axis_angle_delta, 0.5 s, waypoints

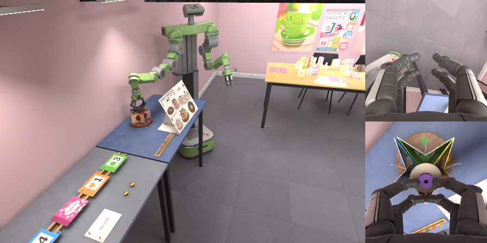R 378 -705 131, -2 2 -100, -9 100 2, 20, tips 18 -18 131, 18 18 131, -18 5 130, -18 -6 130. L 407 186 138, 33 2 -94, 84 -46 28, 24, tips 19 20 147, 18 -20 146, -18 -20 146, -18 20 146. Base. Camera 1916 -1113 952, -76 39 -53, 48 88 -4

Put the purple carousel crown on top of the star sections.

right position: 0.0 -0.1 -0.8; gripper: 0.6; thumb: 0.0 0.8 -0.4; index: -0.1 -1.3 -0.6; middle: 0.0 -1.0 -0.6; ring: 0.0 0.9 -0.6
left position: 0.0 0.0 0.0; gripper: 2.4; thumb: 0.0 0.0 0.0; index: 0.0 0.0 0.0; middle: 0.0 0.0 0.0; ring: 0.0 0.0 0.0
base: 0.0 0.0 0.0
